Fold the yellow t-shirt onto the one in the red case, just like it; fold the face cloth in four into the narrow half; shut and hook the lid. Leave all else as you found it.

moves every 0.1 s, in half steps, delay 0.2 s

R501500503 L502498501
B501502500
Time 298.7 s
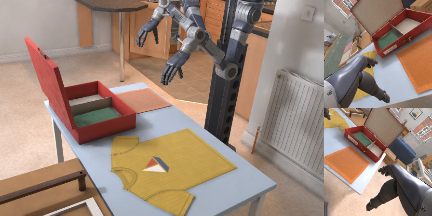C529 R490630680500600500423500436096t515488623i521606624m504606625r487607622l472604602e563617665 L522645590500600500577500564096t515512623i521394624m504394625r487393622l472396602e596644629

B503508499
R503498499 L502500501 B506516497
B510523496
B513530495
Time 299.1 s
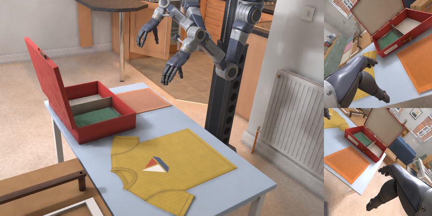C529 R491630677500600499423500437096t515488623i521606624m504606625r487607622l472604602e564617661 L523645586500600500577500564096t515512623i521394624m504394625r487393622l472396602e597644626

B515537494
B517543493
B520549493
B522553492
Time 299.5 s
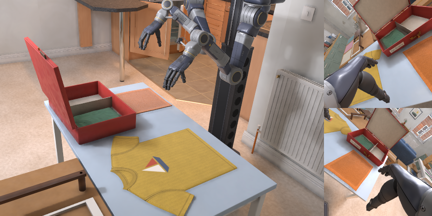C529 R496630663500600500422500438096t515488623i521606624m504606625r487607622l472604602e569617645 L526645572500600500578500562096t515512623i521394624m504394625r487393622l472396602e601644610

B523557491
B525560490
B526562490
B526563490
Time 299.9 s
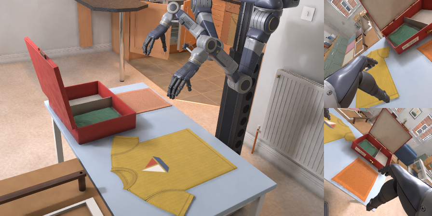C529 R503630639500600500420500440096t515488623i521606624m504606625r487607622l472604602e575617620 L531645547500600500580500560096t515512623i521394624m504394625r487393622l472396602e606644583

B526563490
B526563490
B525561490
B524559490
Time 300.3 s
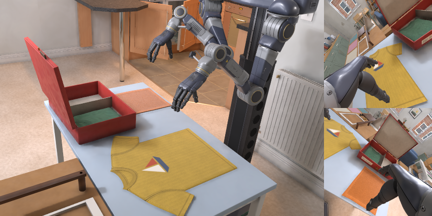C529 R510630613500600500418500443096t515488623i521606624m504606625r487607622l472604602e582617592 L535645520500600500582500558096t515512623i521394624m504394625r487393622l472396602e612644554

B523556491
R500500504 B521551492
B519546493
B517540493
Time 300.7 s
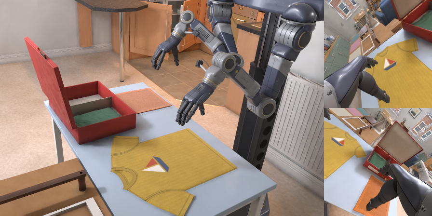C529 R517630587500600500416500445096t515488623i521606624m504606625r487607622l472604602e587617566 L539645493500600500584500555096t515512623i521394624m504394625r487393622l472396602e616644528

B514534494
B511528496
B508521497
B505513498
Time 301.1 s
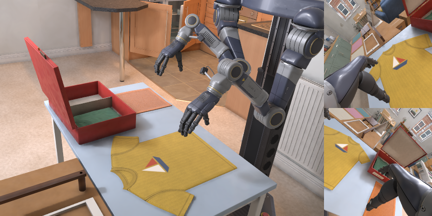C529 R519630574500600500416500447096t515488623i521606624m504606625r487607622l472604602e589617550 L540645481500600500584500554096t515512623i521394624m504394625r487393622l472396602e618644511

hold
hold
hold
hold
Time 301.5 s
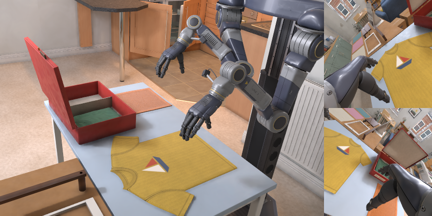C529 R520630571500600500415500447096t515488623i521606624m504606625r487607622l472604602e590617547 L540645478500600500585500553096t515512623i521394624m504394625r487393622l472396602e618644508

hold
hold
hold
hold
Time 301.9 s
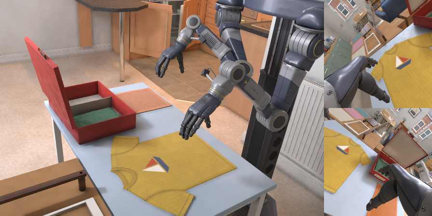C529 R520630572500600500415500447096t515488623i521606624m504606625r487607622l472604602e590617547 L540645478500600500585500553096t515512623i521394624m504394625r487393622l472396602e618644508

hold
B501500497
B506499486
B513497469
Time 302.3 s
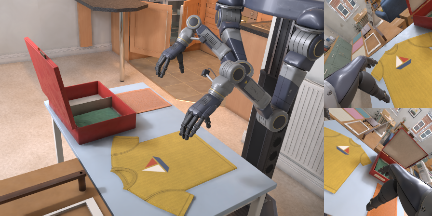C529 R520630572500600500415500447096t515488623i521606624m504606625r487607622l472604602e590617547 L539645478500600500585500553096t515512623i521394624m504394625r487393622l472396602e618644508

B520496453
B525495443
B528494437
B529494435
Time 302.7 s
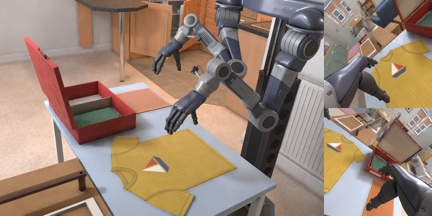C529 R512630585500600500408500461096t515488623i521606624m504606625r487607622l472604602e579617549 L517645489500600500592500539096t515512623i521394624m504394625r487393622l472396602e602644507

B527495438
B522495446
B517496458
B511498474
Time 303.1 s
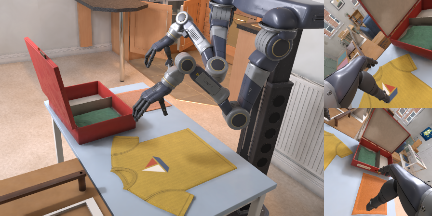C529 R504631602500600500402500478096t515488623i521606624m504606625r487607622l472604602e564617555 L492645507500600500598499522096t515512623i521394624m504394625r487393622l472396602e578644509

hold
hold
hold
hold
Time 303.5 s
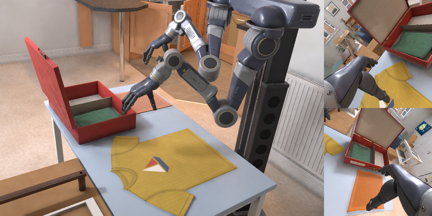C529 R504630605500600500402500481096t515488623i521606624m504606625r487607622l472604602e560617557 L489645510500600500598500519096t515512623i521394624m504394625r487393622l472396602e573645510

hold
hold
hold
hold
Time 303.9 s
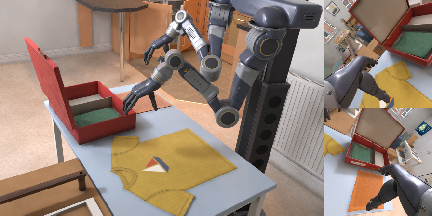C529 R504630605500600500402500481096t515488623i521606624m504606625r487607622l472604602e561617557 L489645510500600500598500519096t515512623i521394624m504394625r487393622l472396602e573644510

hold
R502504501 L502504501
R502518501e500518500 L502518501e500518500
R502536501e500536500 L502534501e498536499
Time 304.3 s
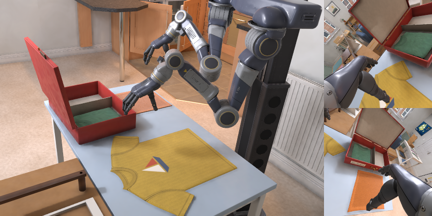C529 R504631605500600500402500481096t515488623i521606624m504606625r487607622l472604602e561617557 L489646510500600500598500519096t515512623i521394624m504394625r487393622l472396602e573645510

R502548501e504546500 L502546501e500544500
R502550501e508546502 L500550500e504544500
R502544501e503542502 L502544501e502542501
R502536501e498538499 L503536502e497540501
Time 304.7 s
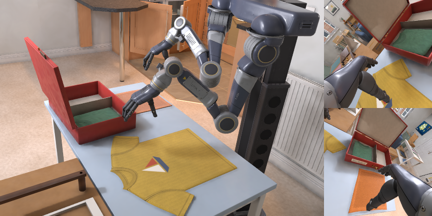C529 R504641605500600500402500481096t515488623i521606624m504606625r487607622l472604602e562626557 L489655510500600500598500519096t515512623i521394624m504394625r487393622l472396602e574653510

R502526501e488534497 L502526501e491538499
R502512501e487520499 L502512501e489522498
hold
hold
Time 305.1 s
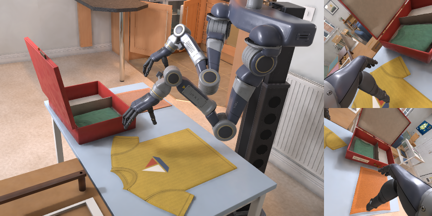C529 R504647605500600500402500481096t515488623i521606624m504606625r487607622l472604602e560633557 L489661510500600500598500519096t515512623i521394624m504394625r487393622l472396602e573661510

R503500502
hold
R505500496500498500500t500504501i500496501m500496500r500496500l500497502 L498500499500502500500t500496501i500504501m500504500r500504500l500503502
R520500475500484500500t500512501i500488501m500488500r500488500l500491505 L494500490500510500500t500489501i500512501m500512500r500512500l500509505
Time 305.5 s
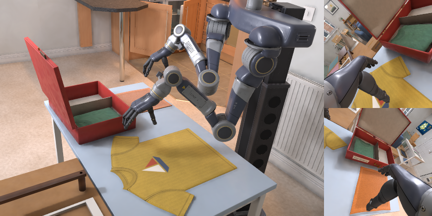C529 R504647605500600500402500481096t515488623i521606624m504606625r487607622l472604602e560633557 L489661510500600500598500519096t515512623i521394624m504394625r487393622l472396602e573661510

R537502450500468500500t500511501i500487501m500488500r500488500 L488500481500520500500i500513501m500512500r500512500
R545504440500462500500t500513500i500488500m500488500r500488500l501491504 L487502478500524500500t500487500i500512500m500512500r500512500l501509504
R544504442500462500500t500512500i500489500m500488500r500488500l501490503e561506499 L487504478500524500500t500488500i500511500m500512500r500512500l501510503
R543506444500464500500t500512500i500489500m500488500r500488500l501490502e562500502 L485504477499524502500t500487500i500511500m500512500r500512500l501510502
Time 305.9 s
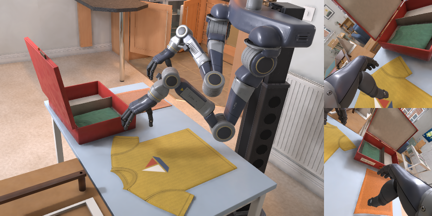C529 R510647596500600500408500462077t515501624i521591626m504593625r488594622l472595607e570635557 L487662507501600500600499507077t515500624i521409626m504407625r488406622l472405607e571660508

R540508445498464499500t500512500i500489500m500488500r500488500l500491501 L486506480499526502500t500488500i500511500m500512500r500512500l500509501
R538510448498462499500t500505500i500499500m500499500r500495500 L488506481500526500500t500495500i500501500m500501500r500505500
R537512450500462500500t501515498i500494499m500497499r500496500l500495500 L488506481500524500500t501484498i500506499m500503499r500505500l500505500
R537514450500462500500t500502500i500497500m500497500r500498500 L487508483500524500500t500497500i500503500m500503500
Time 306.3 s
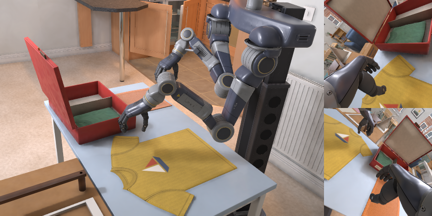C529 R520649582500600500425500434051t515515624i521580626m504581625r488580622l473583609e584636558 L483663501500600500599500485051t515486624i521420626m504419625r488420622l473417609e568659506

R536514451498462499500t500509499i500492499m500494499 L489508484502524501500t500491499i500508499m500506499
R534516455498464499500t499496500i500500501m500498500e541500513 L489508484502524501500t499505500i500500501m500502500
R534516455500464500500t500497500i500501500m500499500e538500514 L490510485499524502500t500504500i500499500m500501500
R533516457500462500500e530504516 L490510485499524502500t500505501
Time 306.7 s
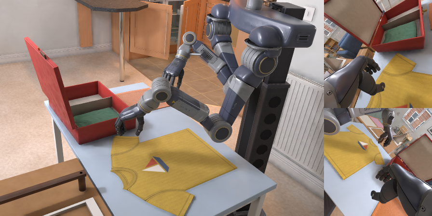C529 R527652572500600500443500418039t515522624i521574625m504577625r488578622l473580609e595637562 L480665498500600501595500469039t515478624i521426625m504423625r488423622l473420609e565657503

R531518460500462500500 L491510488500524500500
R528520461498462499500 L491510488500524500500
R527522462498464499500 L490512489500524500500
R528520465500464500500 L490512489500524500500
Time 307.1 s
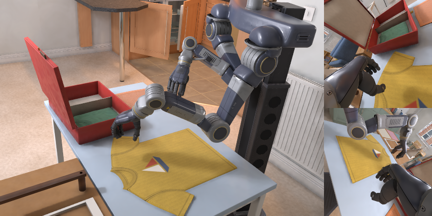C529 R534657561500600500473500404044t515517624i521577625m504577625r488578622l473580609e601639566 L477668494500600500586500449045t515483625i521423625m504423625r488423622l473420609e562655499

R527520467499462502500 L492512490500524500500
R524522468499462502500 L493512491500524500500
R523524469500464500500e500508507 L493512491499524502500
R522524471498464499500e495506504 L494512494499526502500
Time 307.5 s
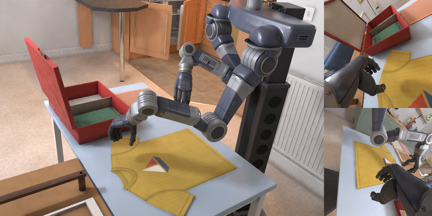C529 R539661554500600500498500400044t515517624i521577625m504577625r488578622l473580609e603642570 L475671492500600501577500436045t515483625i521423625m504423625r488423622l473420609e558652496

R521522473498462499500e492510509 L493512496500524500500
R519522476500462500500e489512510 L494514494500516500500
R519524476500466500500e493504500 L496516495500510500500
R518526478500474500500e501500498 L495516497500508500500
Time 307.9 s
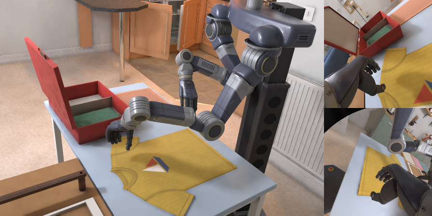C529 R543667548500600500527500404044t515517624i521577625m504577625r488578622l473580609e602644572 L474674490500600500565500424045t515483625i521423625m504423625r488423622l473420609e555649493

R517528480500482500500e508498502 L495518497500508500500
R516532481498488499500e516482489 L497520498500508500500
R513536482498488499500e521462468 L497522498499506502500
R513540482499486502500e518458466 L497522498499506502500
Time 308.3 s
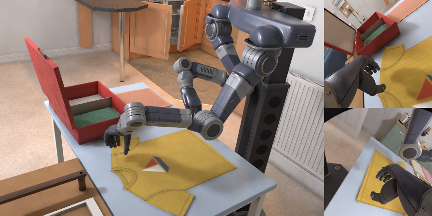C529 R547674542500600500543500410044t515517624i521577625m504577625r488578622l473580609e604642571 L472679489500600501559500419045t515483625i521423625m504423625r488423622l473420609e553648492

R511542486499488502500e511472478 L497522498498508499500
R512542488500488500500e503488490 L497522501498508499500
R510540492500488500500e498500499 L497522501500508500500
R505524496e497502501 L499514502
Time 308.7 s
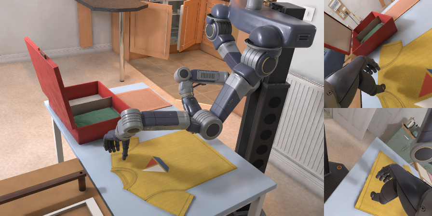C529 R549684538500600500552500415044t515517624i521577625m504577625r488578622l473580609e607636566 L471685488501600500555500416045t515483625i521423625m504423625r488423622l473420609e552647491

hold
hold
hold
hold
hold
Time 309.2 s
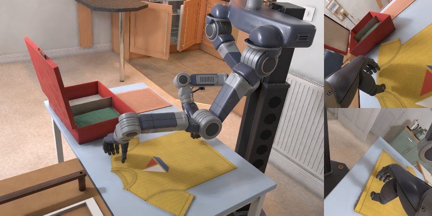C529 R549686538500600500553500415044t515517624i521577625m504577625r488578622l473580609e606636566 L471686488500600500553500415045t515483625i521423625m504423625r488423622l473420609e552646491

R502498504 L502498504
hold
L502496504
hold
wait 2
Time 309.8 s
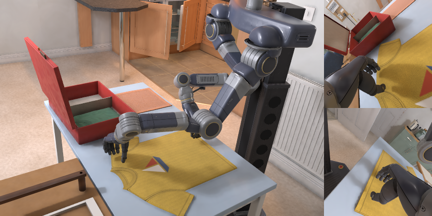C529 R549686538500600500553500415044t515517624i521577625m504577625r488578622l473580609e607636566 L471686489500600500553500416045t515483625i521423625m504423625r488423622l473420609e552647491

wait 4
R502500501 L502500501
R502504501 L501504503
R501506503 L501506503
R501506503 L502506504
R501506503 L502506501
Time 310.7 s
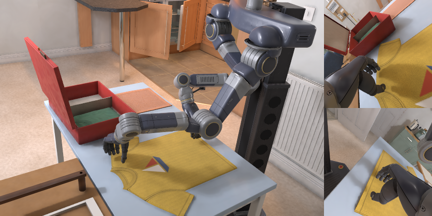C529 R549687538500600500553500415044t515517624i521577625m504577625r488578622l473580609e607636567 L471687489500600500553500415045t515483625i521423625m504423625r488423622l473420609e552647491

L502504501
R502504501 L502504501
R502506501 L501506503
L501506503
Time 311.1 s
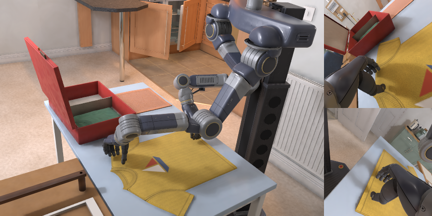C529 R549688538500600500553500415044t515517624i521577625m504577625r488578622l473580609e606636567 L471688488500600500553500416045t515483625i521423625m504423625r488423622l473420609e552647492

R503502502 L501504503
R502502501 L503504502
L503506502
R501502503 L502506501
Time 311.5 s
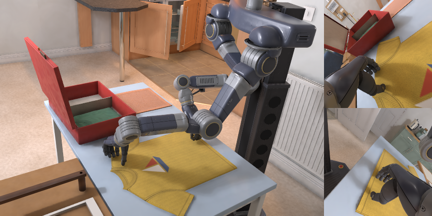C529 R549689538500600500553500415044t515517624i521577625m504577625r488578622l473580609e607637567 L471690489500600500553500415045t515483625i521423625m504423625r488423622l473420609e552647492

L502506501
L501504503
R502502501 L501506503
L502508501
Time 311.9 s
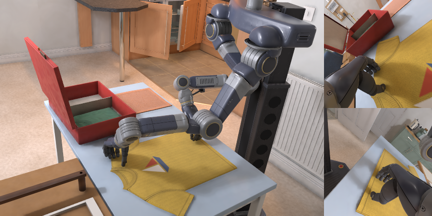C529 R549689538500600500553500415044t515517624i521577625m504577625r488578622l473580609e606637567 L471691489500600500553500415045t515483625i521423625m504423625r488423622l473420609e552647492

hold
Lm500499501
hold
Lt499500500
hold
R501502503 L502506501i500499501
R501504503 Lm499499501
hold
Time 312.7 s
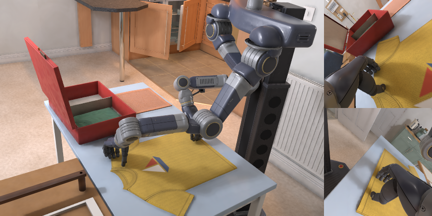C529 R550690538500600500553500415044t515517624i521577625m504577625r488578622l473580609e606637568 L471691489500600500553500415045t515483625i521424625m504423625r488423622l473420609e552647492

Li500499500
R500502500 Lt499499499
R500504500 Lm500499500
hold
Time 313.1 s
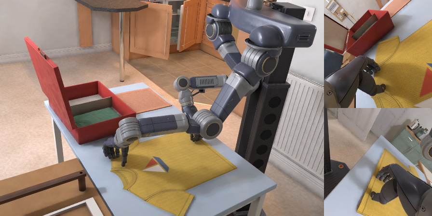C529 R550690538500600500553500415044t515517624i521577625m504577625r488578622l473580609e606637568 L471691489500600501553500415045t515483625i521424626m504424626r488423622l473420609e552647492

R501502503 Lt499500500
R501504503
Li500498500
hold
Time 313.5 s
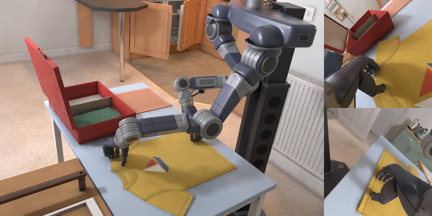C529 R550691538500600500553500415044t515517624i521576625m504576625r488578622l473580609e606637568 L471691489500600501553501415045t515483624i521423625m504423625r488423622l473420609e552647492

Rt500499501m500500501
R501504503 Lt500500501m500498501
hold
Rt499499500
Rm500501500
Rt500502500i500498500m500498500r500497500l500498500 Lt500497500i500502500m500502500r500503500l500502500
Rt500505500i500496500m500495500r500495500l500495500 Lt500495500i500505500m500505500r500505500l500505500
Ri500495500r500495500 Lm500505500r500505500
Rt500505500i500496500m500495500r500495500l500495500 Lt500495500i500505500m500505500r500505500l500505500
Rt500505500i500496500m500495500r500495500l500495500 Lt500494500i500505500m500505500r500505500l500505500
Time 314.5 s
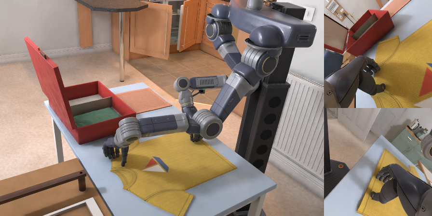C529 R550691538500600500553500415039t515519625i521573625m504573625r488574622l473576609e606637568 L471691488500600500553500415039t515481625i521426625m504427625r488427622l473424609e552647492

Rt500505500i500496500m500495500r500495500l500495500 Li500505500m500505500r500505500l500505500
Rt500505500i500496500m500495500r500495500l500495500 Lt500494500i500505500m500505500r500505500l500505500
Rt500506499i500496500m500495500r500495500l500495500 Lt500493499i500505500m500505500r500505500l500505500
Rt500507499i500496500m500495500r500495500l500495500 Lt500493499i500505500m500505500r500505500l500505500
